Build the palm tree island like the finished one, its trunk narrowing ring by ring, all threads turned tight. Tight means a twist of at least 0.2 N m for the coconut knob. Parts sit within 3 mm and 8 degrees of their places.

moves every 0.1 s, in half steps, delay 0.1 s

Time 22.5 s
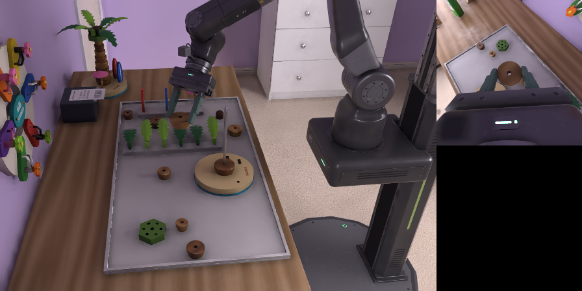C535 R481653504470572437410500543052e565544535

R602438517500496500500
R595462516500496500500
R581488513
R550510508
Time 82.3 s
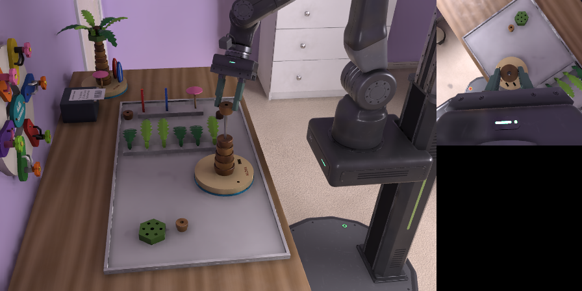C535 R508650509481587454408500539038e590537535

hold
R500524500
R500552500
R501576498
R502580501
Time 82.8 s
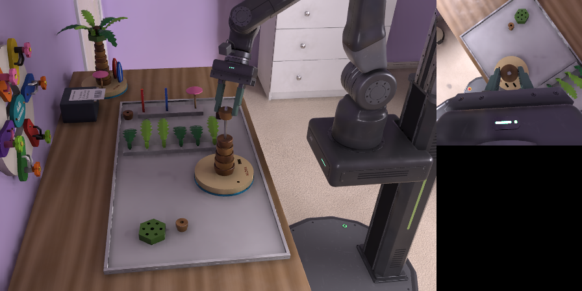C535 R508655509480587454408500539038e585538534

R502566501
R502542501500500500511
R502518501
R502506501
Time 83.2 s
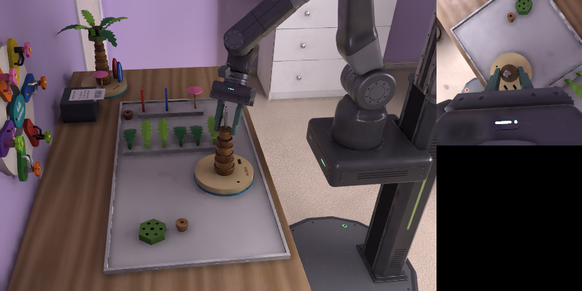C535 R508669509481587454408500539038e573541532

hold
hold
hold
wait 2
R505478512
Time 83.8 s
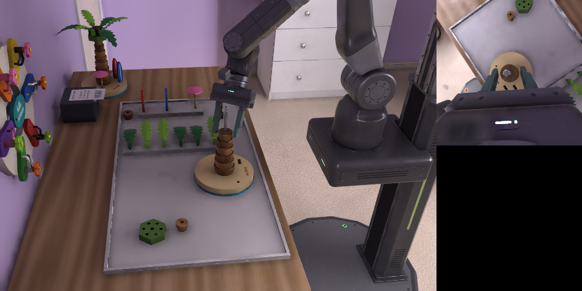C535 R508670509481587454408500539049e573541532

R510458523500500500471
R506454537499498502500
R496464547500494500500
R475476570500492500500
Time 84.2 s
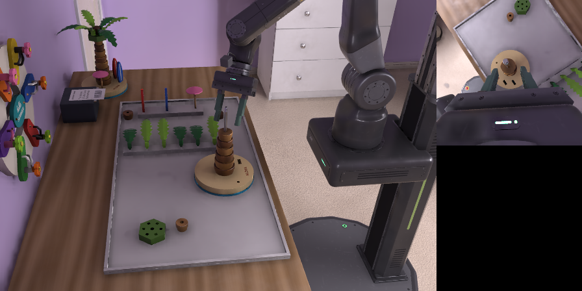C535 R509662515481586453408500538049e579539535

R460486590500488500500
R449496602500486500500
R445502609500484500500
R443508610502482501500
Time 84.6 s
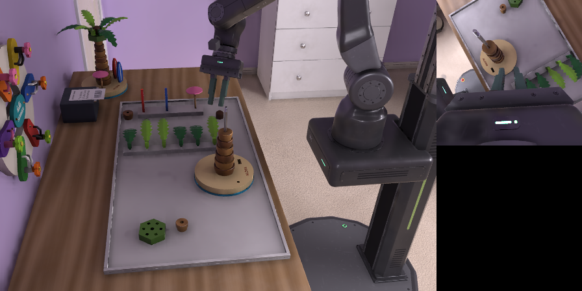C535 R500660534485586452405500530020e573541541

R442510607502482501500
R443514605500482500500
R443516605500482500500
R441518605502482501500
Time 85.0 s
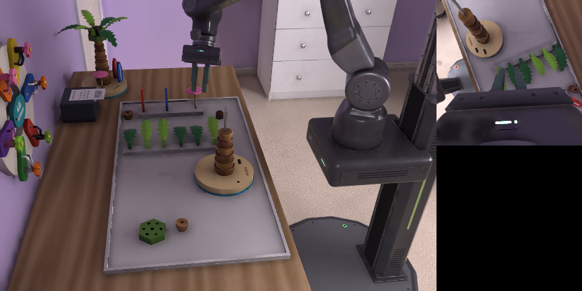C535 R488662557492586450401500516020e557549552

R441520605502480501500
R442524603502480501500
R440528602500482500500
R439534599500484500500
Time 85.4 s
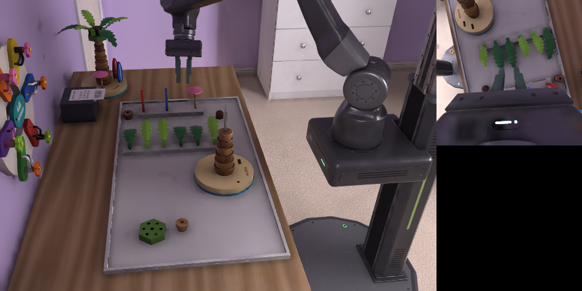C535 R475667580499587450400500502020e542562565

R439540595502486501500
R446550578501486503500
R455556560501488503500
R471548530
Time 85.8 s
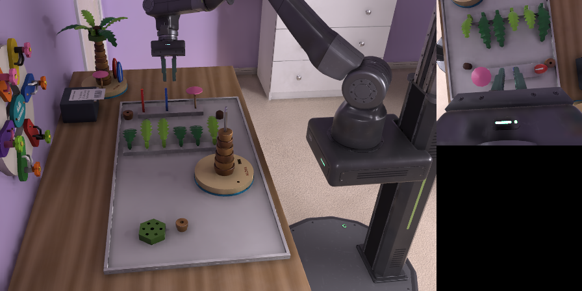C535 R462677599505586450400500491020e528581577

R488532505502496501500
R499514493
hold
hold
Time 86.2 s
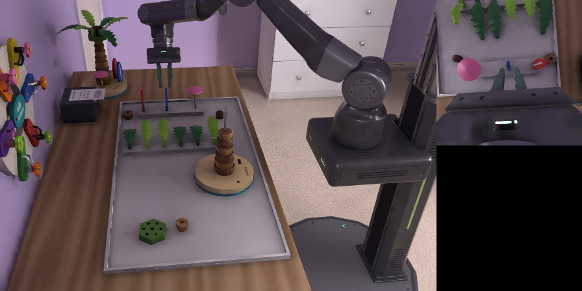C535 R460683601506587450401500488020e523590580

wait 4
R504512493
R506524485
R507532479
R505530478
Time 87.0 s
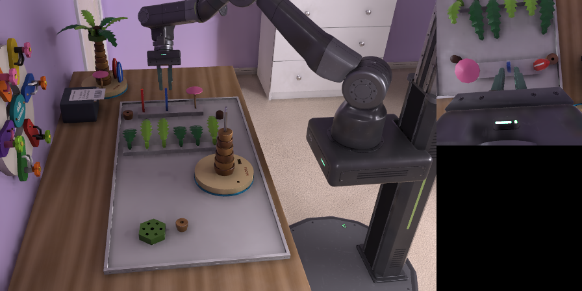C535 R460686600506587450401500488020e523591579

R505526482
R502516488
hold
R502500496
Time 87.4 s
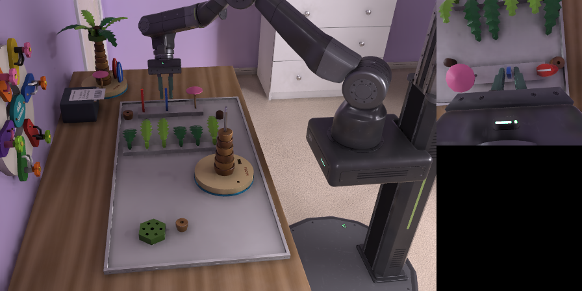C535 R460692596506587451401500488020e522592578

R503498499500500500480
hold
hold
hold
hold
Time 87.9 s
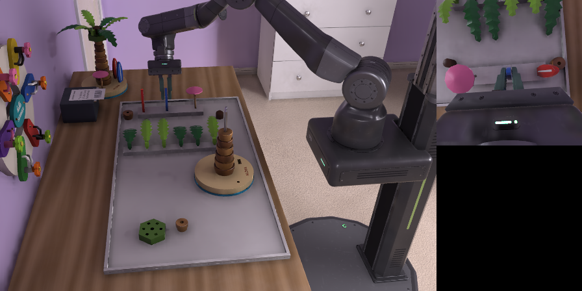C535 R460692596506587450401500488008e522592578

hold
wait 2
R501474498
R502450496
R504442484
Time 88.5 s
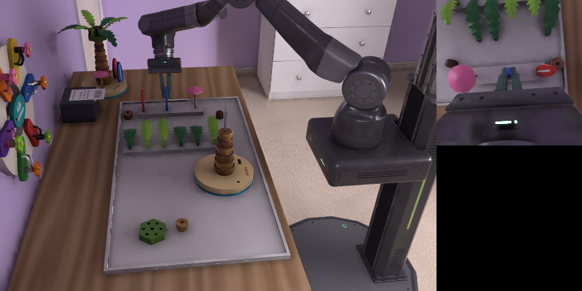C535 R460689596506587450401500488007e522591578

R509452466
R516462434
R526470403
R539478383
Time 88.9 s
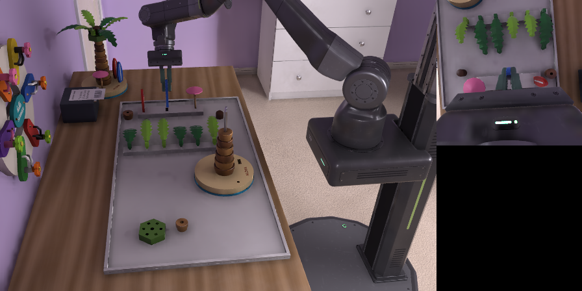C535 R462680586506587450401500488007e526582573

R550484379
R560490380
R567494384
R576498389
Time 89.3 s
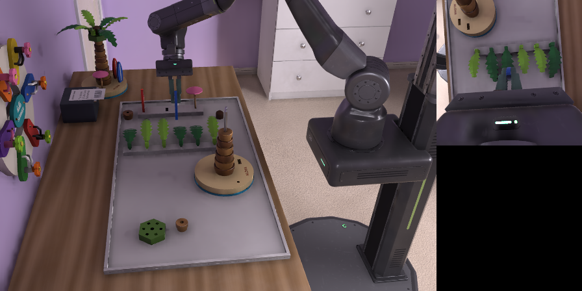C535 R473677561506587451401500488007e533568559

R583500392
R590502400
R595504405
R602510413
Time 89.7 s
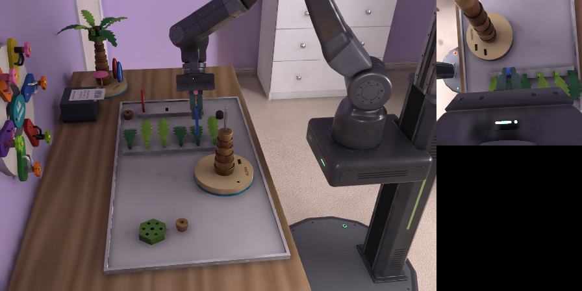C535 R491678539506587451401500488007e544557547

R607514420
R605518433
R596520446
R569522466
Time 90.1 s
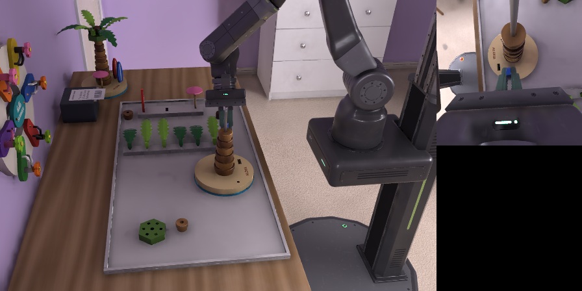C535 R512681522506587451401500488007e554550539

R541520483
R517512493
hold
hold
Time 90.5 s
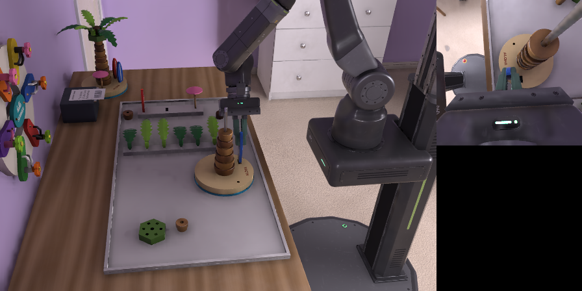C535 R520685519506587451401500488007e555549536

hold
hold
hold
R502500501
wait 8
R502502501
R502506501
R502510501
R500510500
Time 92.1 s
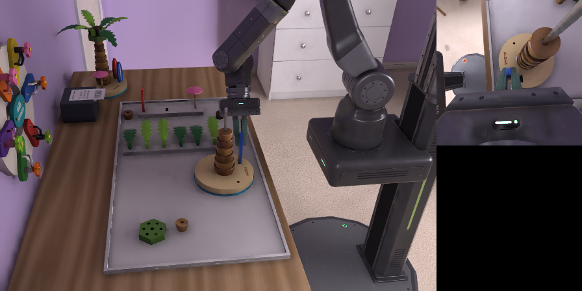C535 R520685519506587451401500488007e554549537

R500510500
R503510499
R503510499
R503508499
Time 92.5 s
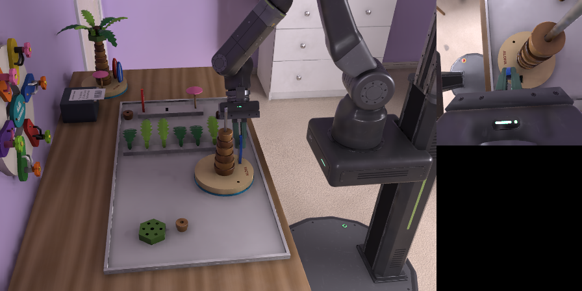C535 R520688519506587451401500488007e552551537

R500508500
R502510501
R502508501
hold
